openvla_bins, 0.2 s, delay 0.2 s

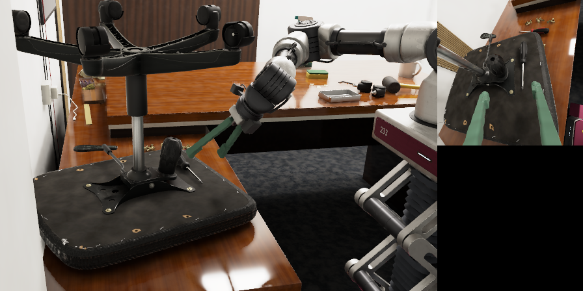R -29 18 1204, -59 60 54, 68 1 73, 96. Camera 1292, 3 -93 -37

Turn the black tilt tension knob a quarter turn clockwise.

128 128 128 128 128 128 255
